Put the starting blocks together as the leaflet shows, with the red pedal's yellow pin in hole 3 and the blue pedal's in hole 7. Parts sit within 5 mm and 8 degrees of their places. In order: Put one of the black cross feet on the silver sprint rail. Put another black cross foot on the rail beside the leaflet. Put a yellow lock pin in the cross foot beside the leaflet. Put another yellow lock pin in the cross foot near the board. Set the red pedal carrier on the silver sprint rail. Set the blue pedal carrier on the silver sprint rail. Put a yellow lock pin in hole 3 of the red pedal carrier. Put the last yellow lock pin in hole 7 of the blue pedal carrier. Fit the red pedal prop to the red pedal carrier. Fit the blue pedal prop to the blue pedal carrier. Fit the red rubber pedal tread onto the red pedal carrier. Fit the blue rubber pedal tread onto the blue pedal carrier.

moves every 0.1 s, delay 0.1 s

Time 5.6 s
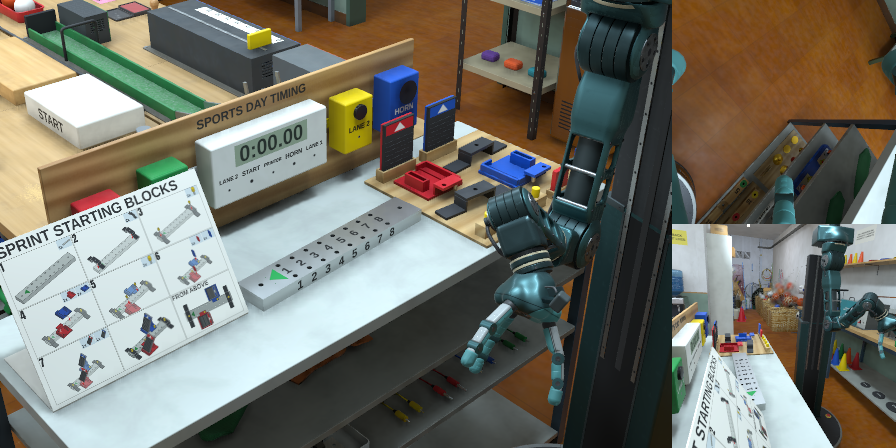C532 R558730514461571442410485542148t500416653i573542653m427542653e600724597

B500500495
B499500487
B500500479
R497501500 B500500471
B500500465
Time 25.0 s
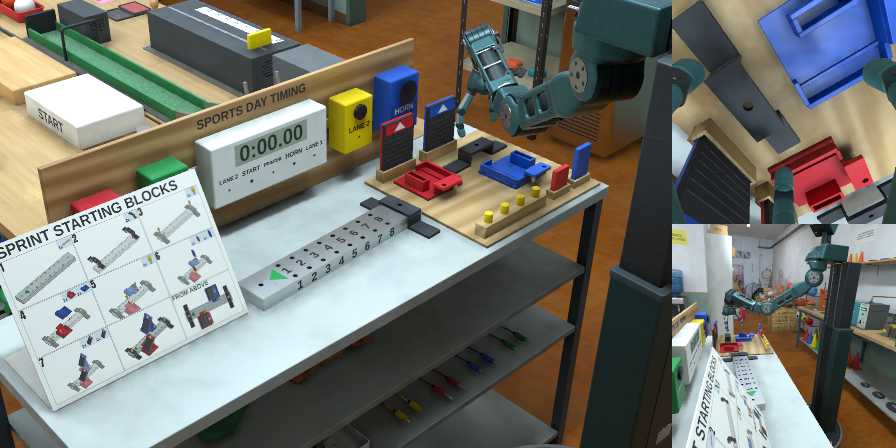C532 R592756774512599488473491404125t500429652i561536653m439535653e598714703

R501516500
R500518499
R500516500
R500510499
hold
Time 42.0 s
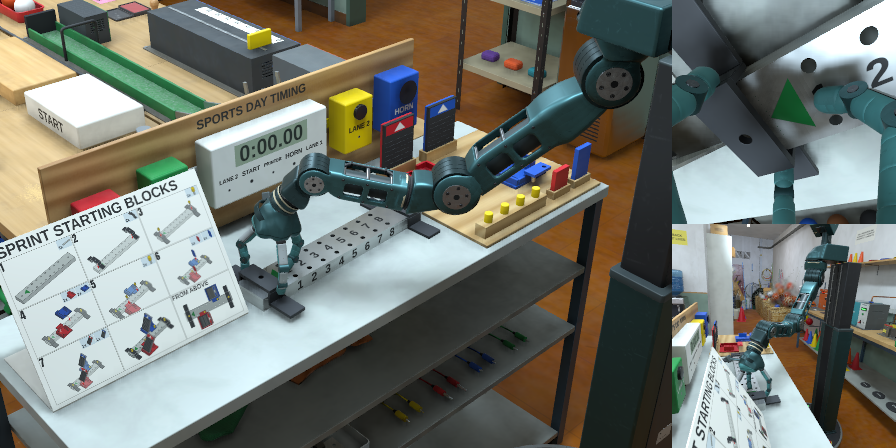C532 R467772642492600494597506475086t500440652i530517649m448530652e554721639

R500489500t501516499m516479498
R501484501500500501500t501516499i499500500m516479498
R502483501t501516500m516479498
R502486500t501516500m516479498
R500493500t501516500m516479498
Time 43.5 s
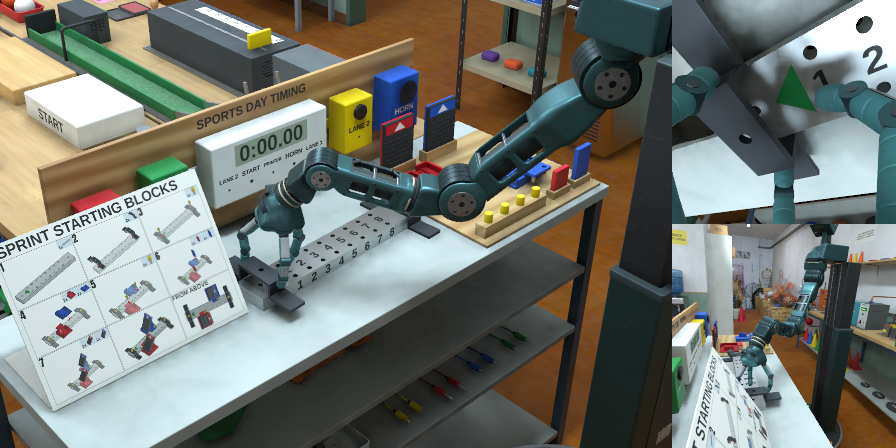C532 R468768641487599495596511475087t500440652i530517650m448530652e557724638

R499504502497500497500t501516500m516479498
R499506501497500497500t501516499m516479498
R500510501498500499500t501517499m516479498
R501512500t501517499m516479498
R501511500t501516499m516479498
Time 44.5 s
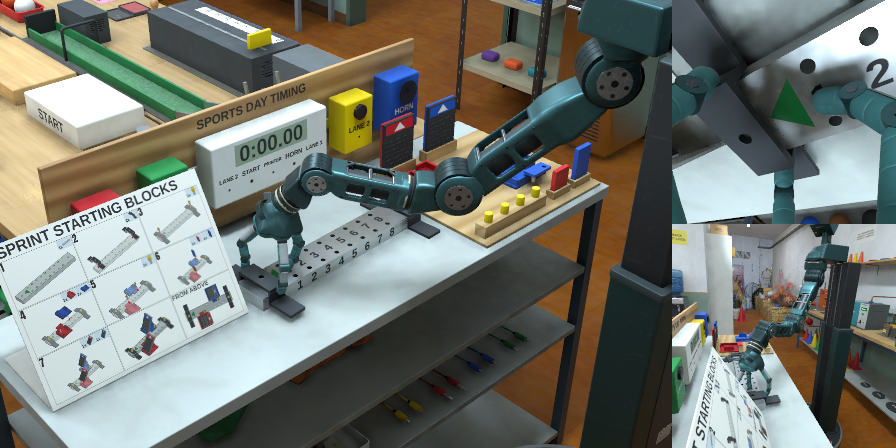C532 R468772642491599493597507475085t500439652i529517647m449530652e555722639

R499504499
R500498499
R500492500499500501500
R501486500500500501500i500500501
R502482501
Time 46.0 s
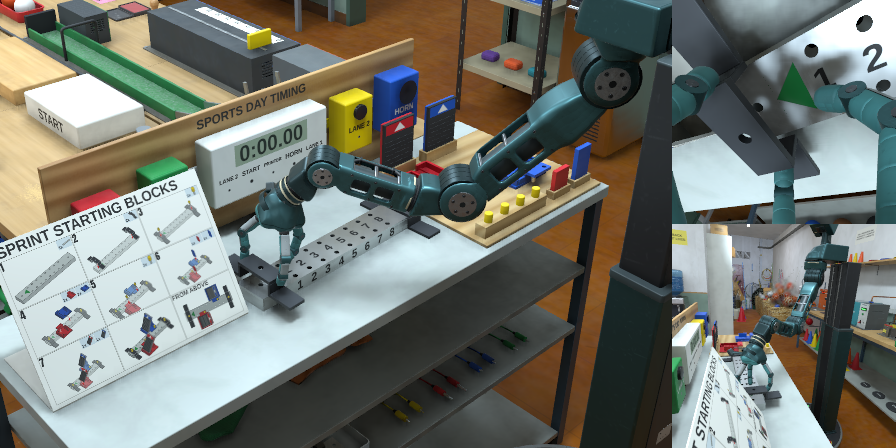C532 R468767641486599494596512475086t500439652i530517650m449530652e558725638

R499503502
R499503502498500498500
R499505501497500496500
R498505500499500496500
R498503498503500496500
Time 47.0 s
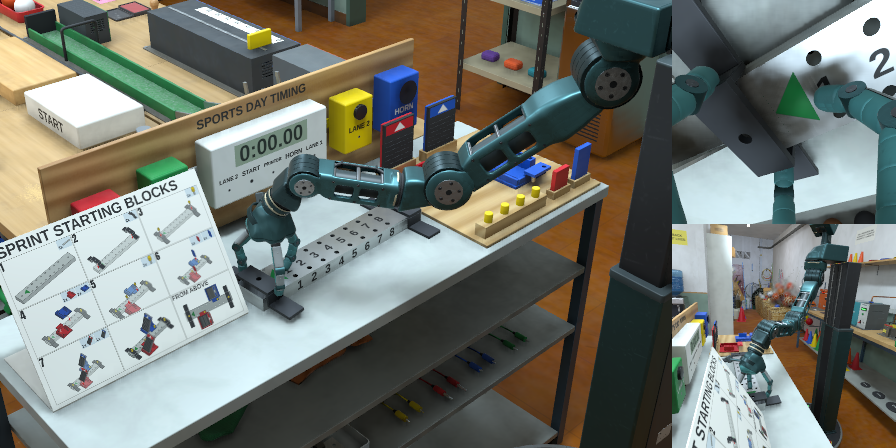C532 R466772640500600502597500475086t500439652i530517650m449530652e550715636

R498501498504500496500
R500501500504500497500
R502500501504500497500
R502500502504500496500
R502501502504500496500
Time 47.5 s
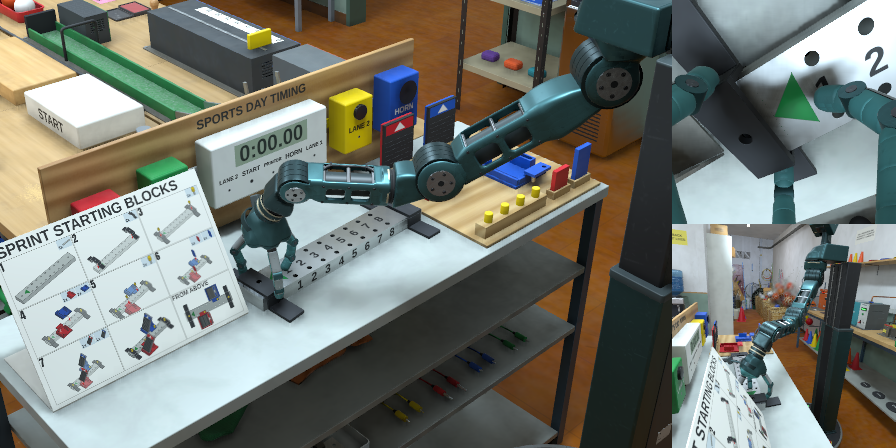C532 R467773641508599510597495475086t500439652i530517650m449530652e545709633

hold
hold
hold
Rt500509500m512493500
Rt500501500m500500501
R500500500t500499500i501501500m499500500
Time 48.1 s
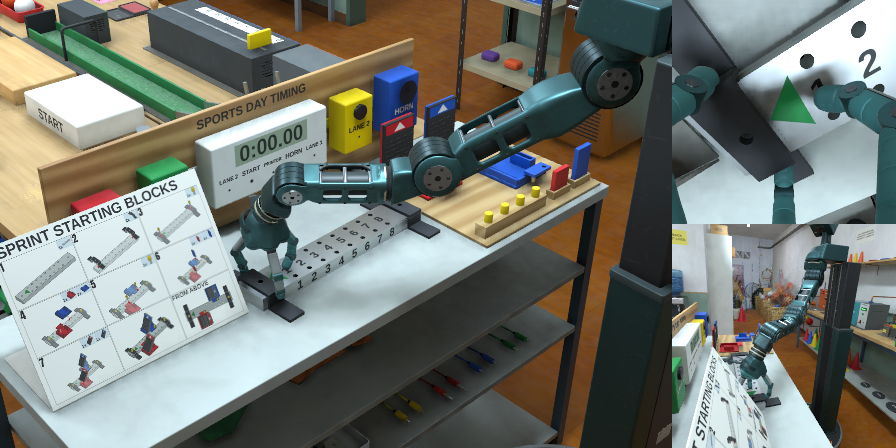C532 R467773641510599512597494475087t500439652i530517650m448530652e544708633

Rt500498500i502501500m499500500
Rt500498500i503502500m499500500
Rt500498500i503502500m499501500
Rt500493500i512507501m493504500
Rt500489500i522513502m489506500
Rt500487500i529517502m487508500
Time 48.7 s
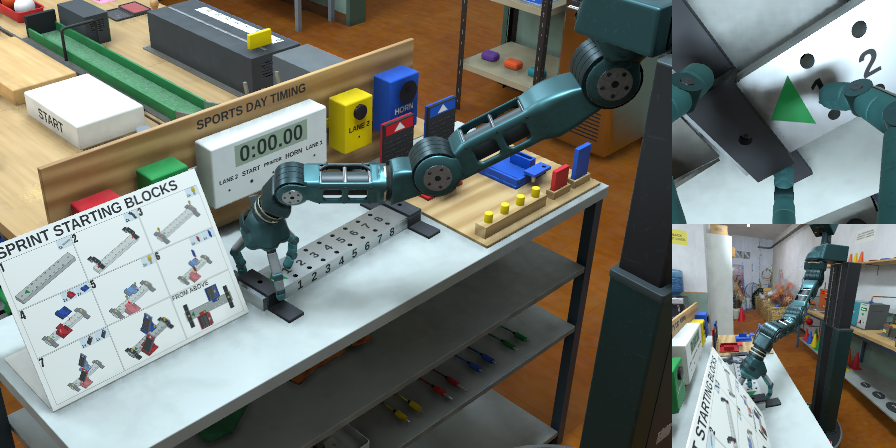C532 R467773641510599512597494475103t500432652i538522651m442533653e544707633

Rt500493501i523513501
Rt500497500m497502500
Rt500501500i505503499m501499500
Rt500502500m503498500
Rm502499500
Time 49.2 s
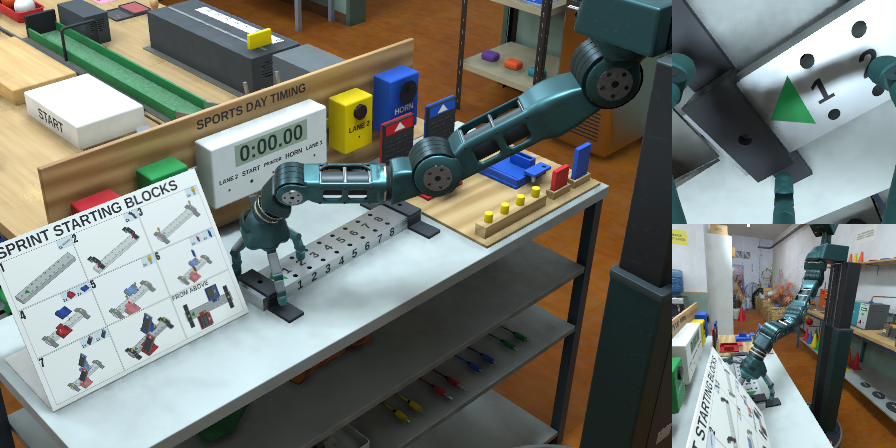C532 R467773641510599512597494475137t500422653i565537653m432539652e544708633

R501496501
R503488502
R508481506
R517477512500501501500
R527478519501503502500t500505500i495497500m505497500
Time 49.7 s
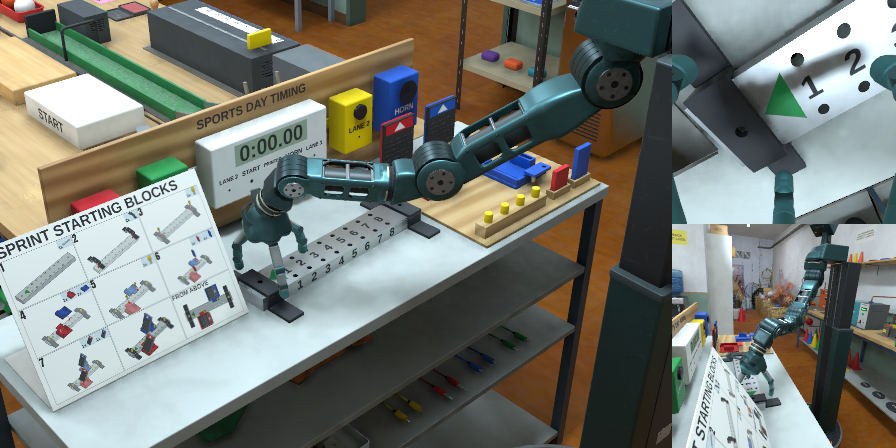C532 R470767643509599512597494475135t500424653i566538652m434538653e549714634

R535482525501506505500t500510500i490494500m510495500
R539487527500509507500t500510500i489494500m510494500
R540490526501511509500t500508500i489494500m510494500
R539492526501513511500t500505500i489494500m510494500
R538495525500514511500t500505500i489494500m510494500
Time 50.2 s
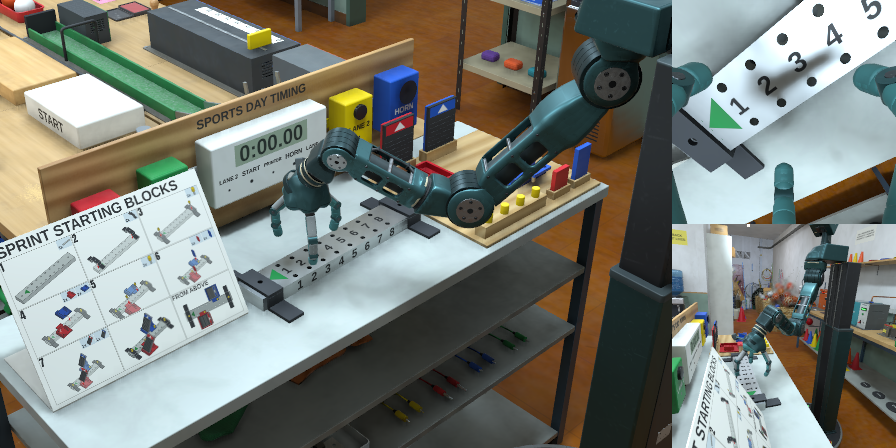C532 R489758656497599512591508460107t500436653i552530652m447531653e568733639

R538496525500515510500t500506500i489494500m510494500
R539497525500515510500t500508500i489494500m510494500
R540498524500515509500t500509500i490494500m510494500
R542499525500516508500t500509500i490494500m510494500
R543499526500517506500t500509500i490494500m510494500
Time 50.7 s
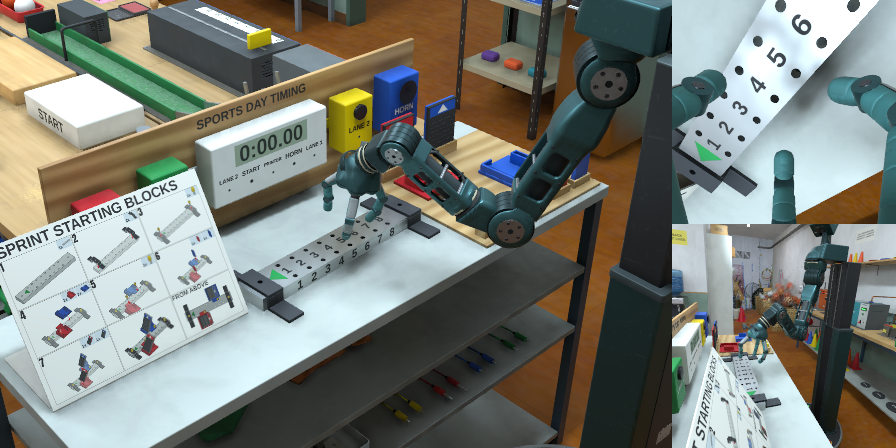C532 R510756670481597515573524437076t500447653i536521652m462522653e589744641

R544500527500517504500t500512500i490494500m511494500
R545500527500517502500t500512500i490494500m511494500
R545500526499518500500t500513500i496497500m509495500
R545500525499518500500t500513500i495497500m505497500
R545500525500518500500t500512500m503498500
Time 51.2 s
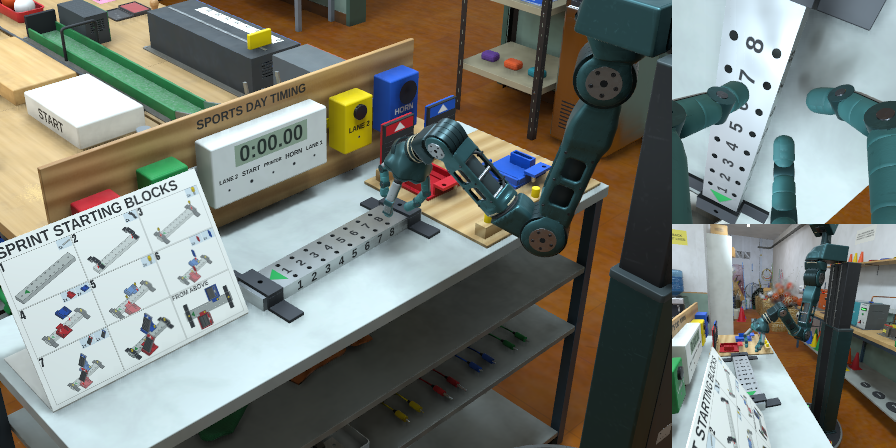C532 R535756685480596520547527416042t500466653i524514653m477513653e604747641

R546500524501517500500t500503499i493496498m506497498
R546500523501517499500t500502500i499499500m501499500
R546500522500518498500t500503500
R546500523500518497500
R545500522500518496500t500502500
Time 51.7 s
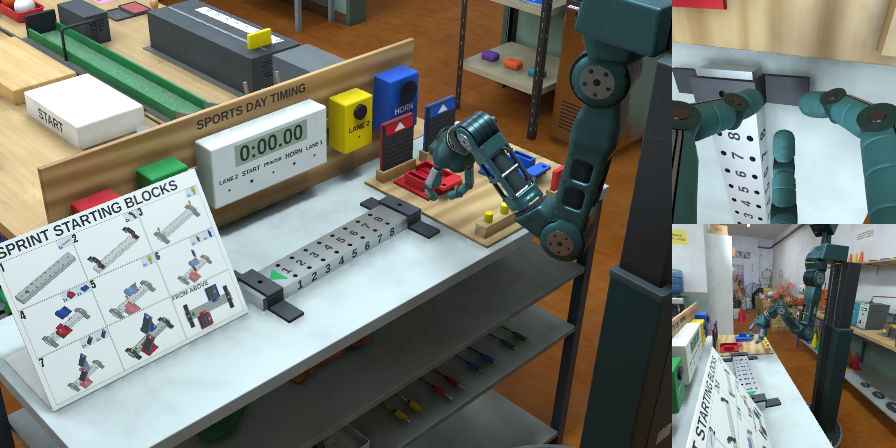C532 R558756697487596525519527406031t500474653i520511652m480511652e612748639

R545500521500518496500
R545500521500518496500
R547500520499518496500
R548500519500517498500
R548500519500514499500
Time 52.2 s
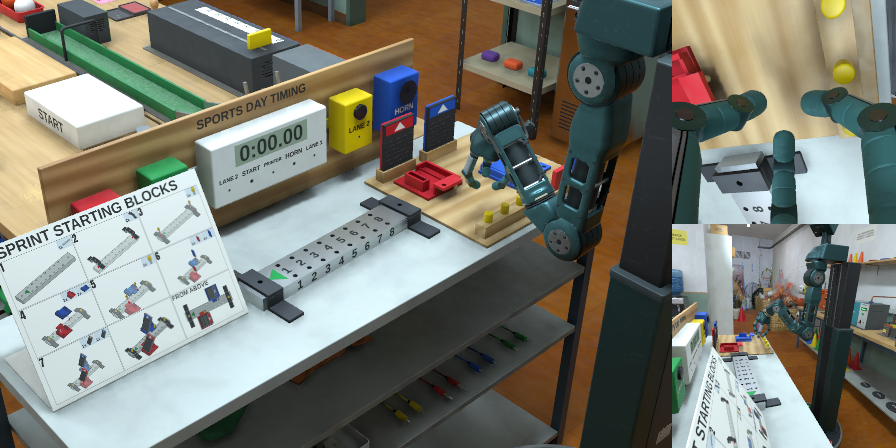C532 R587756710503597525485526405031t500476653i520512652m480512653e615748640

R548501518500511499500
R545504516501508499500
R538508513501504499500
R525511509
R513510505
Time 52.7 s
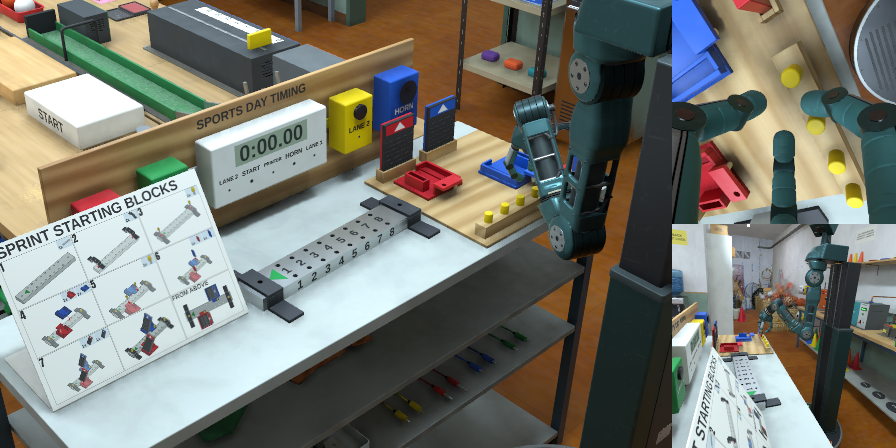C532 R609758718507597525470526408031t500476653i520512652m480512653e616748638

R504506502
R500502500
hold
hold
R500507500
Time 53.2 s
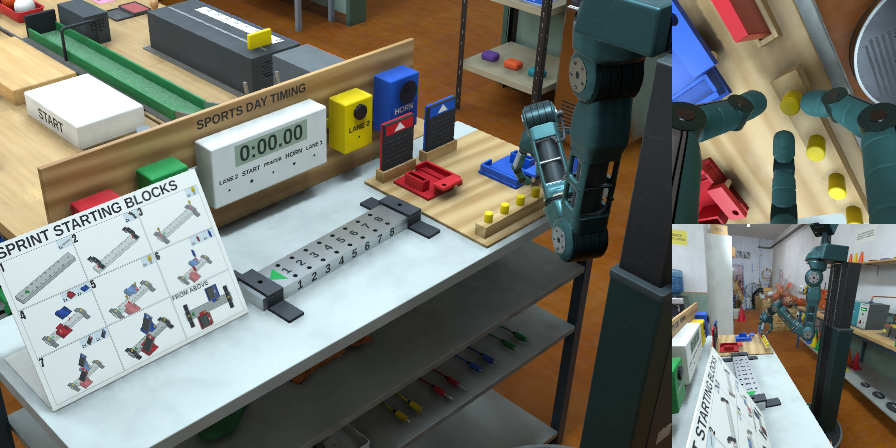C532 R613761719508596525471526408031t500476653i520512652m480512653e617748636

R500515500t500503500i498499500m503498500
R500517500t500503499i496498499m504498499
R500515500t500508497i490494496m510494496
R500509500t500502499i498499499m502499499
R500503500t500505499i495497498m506497498
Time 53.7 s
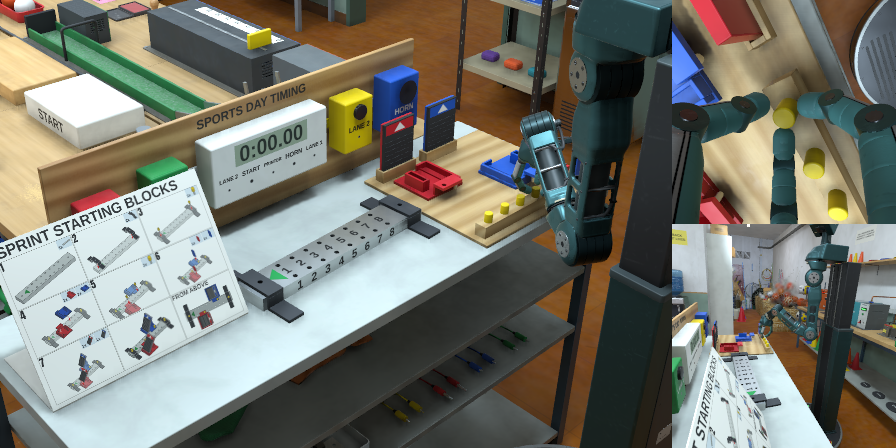C532 R613768719508596525471526408018t500482651i515508651m486508651e618748632

Rt500504499i496498498m505497498
Rt500506498i493496497m507496497
Rt500509495i488493493m512493493
Rt500511494i486492492m514492492
R500495500
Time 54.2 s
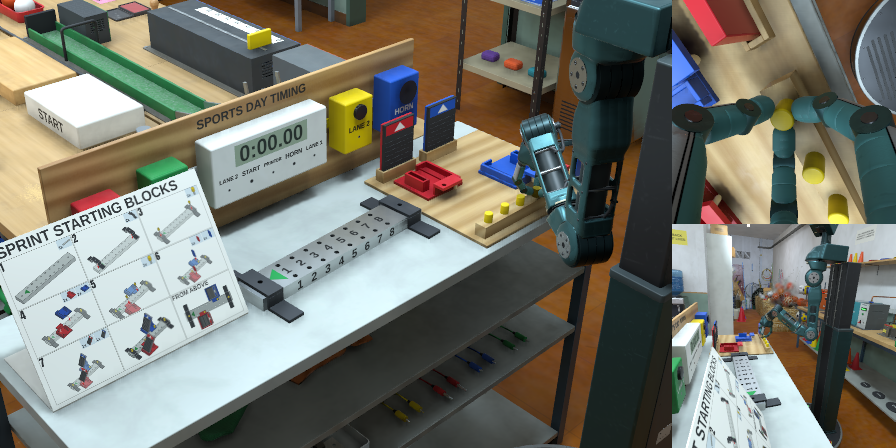C532 R613768719508596525471526408014t500483651i513508650m487507650e618748632

R500490500
R500485500t500510495
R500482500
R500482500
R500485500
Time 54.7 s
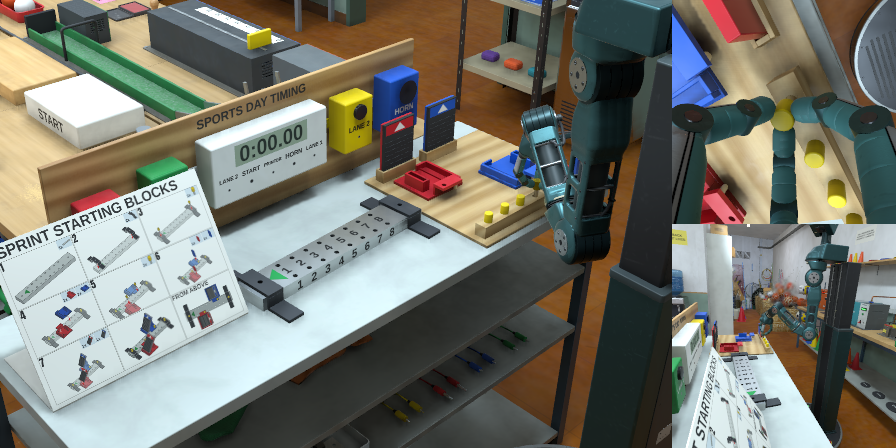C532 R613761719508596525471527408014t500484650i513507650m488507650e617748636

R500491501
hold
R500500500
hold
R499500499
R493497499
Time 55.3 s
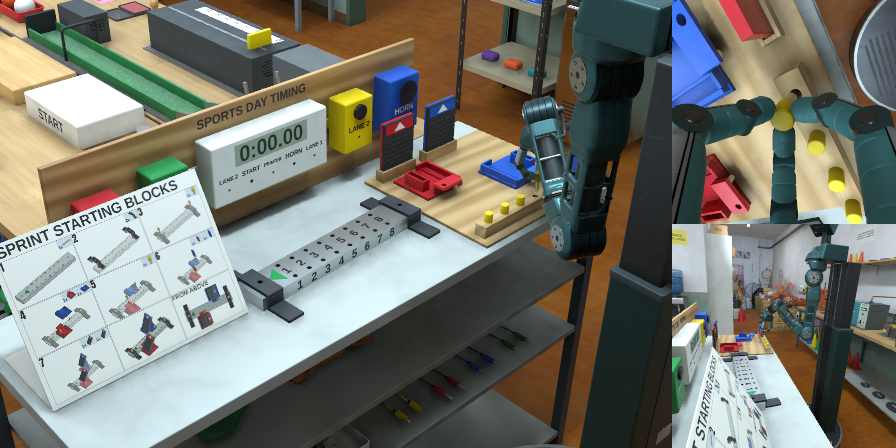C532 R613758719508596525471526408014t500484650i513507650m488507650e617748638

R484495498
R472495496500499501500
R463497494500498501500
R456499492501495502500
R451499491502492504500
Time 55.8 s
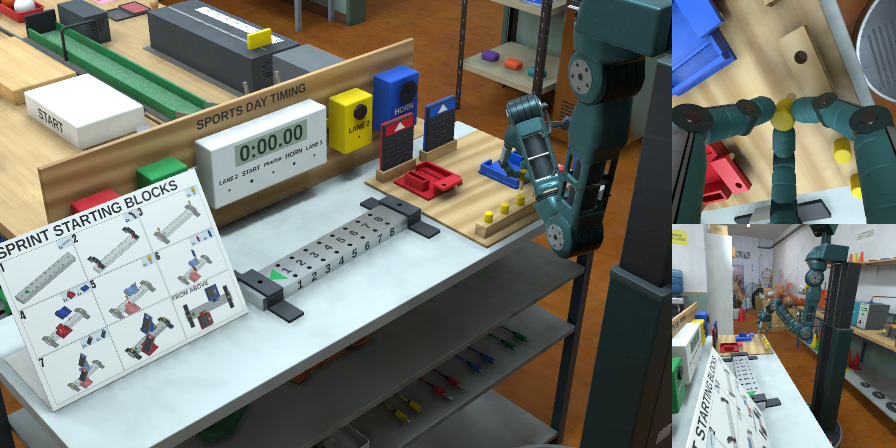C532 R599756717506596526473527408014t500484650i513507650m488507650e614748641

R449500489502490506500
R450500487502489508500
R450500485503487509500
R451500484503487510500
R452500482502487510500
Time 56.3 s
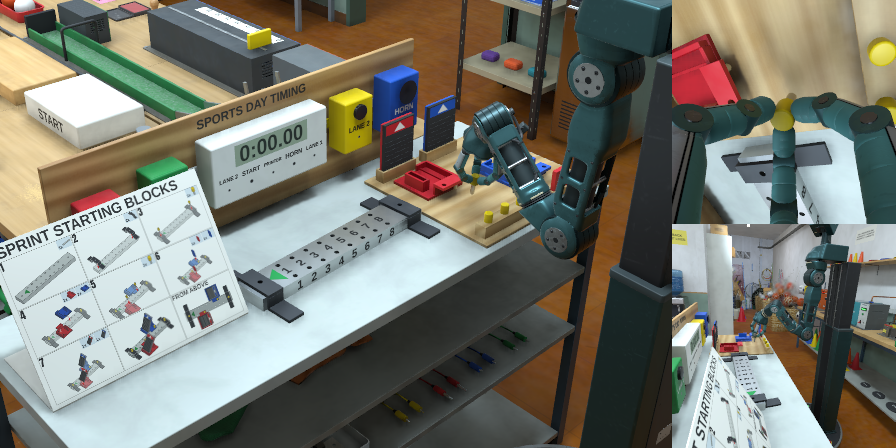C532 R570756710489595531489529405014t500484650i513507650m488507650e613748640

R453500480502487510500
R454501479501488508500
R454500478500488506500
R453500478500488505500
R453500477500488504500
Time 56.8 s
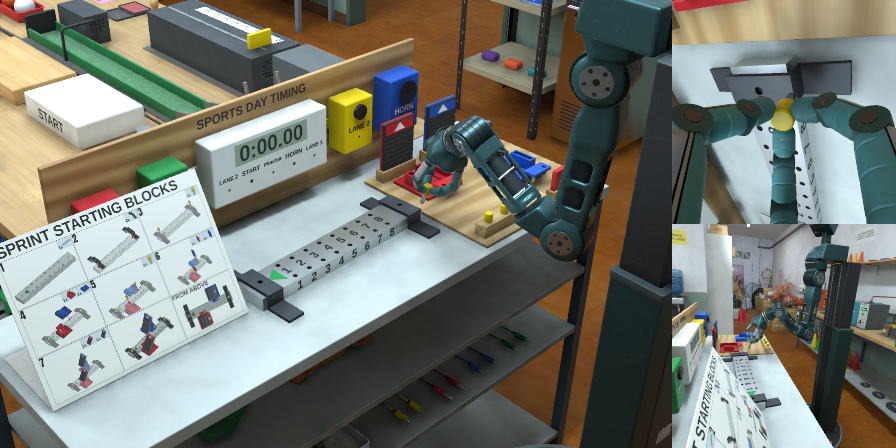C532 R544756698469591528507531405014t500484650i513507650m488507650e609748640

R454500476500488503500
R454499475500488503500
R456499474501488503500
R456500473501489502500
R457500471500489500500
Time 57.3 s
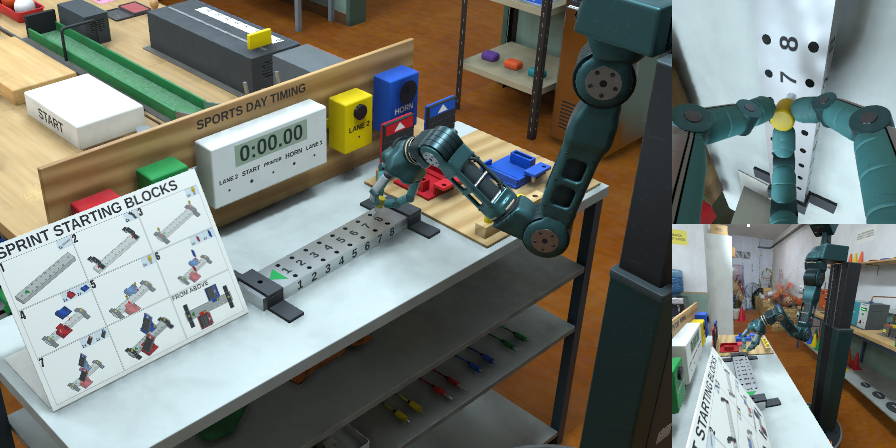C532 R518756684459589520526533409014t500484650i513507650m488507650e599746641

R457499470501489498500
R457499470501489495500
R458499469501489493500
R458499468502490491500
R458499468503490490500
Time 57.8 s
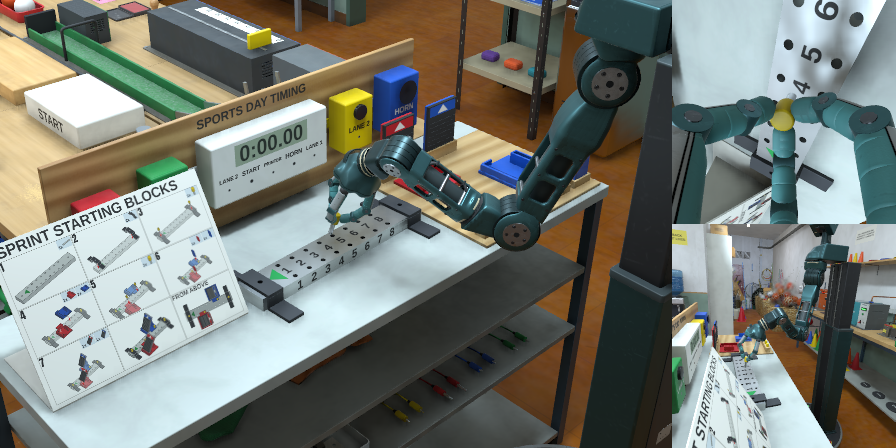C532 R494756667464592514547531417014t500484650i513507650m488507650e579739639

R459499466504490489500
R460500465504490489500
R461499464503492490500
R463500463502493492500
R466502464502495495500
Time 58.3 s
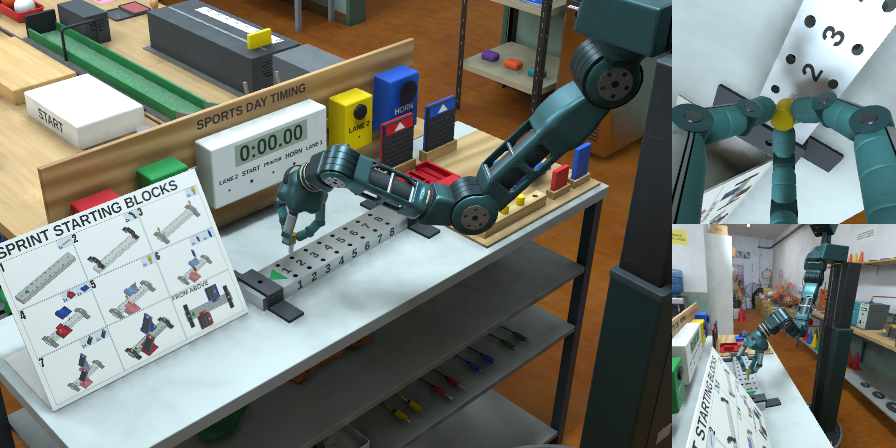C532 R472756647481597516566525429014t500484650i513507650m488507650e556722630

R471505469501498497500
R481508478500499499500
R490510488
R496508495
hold
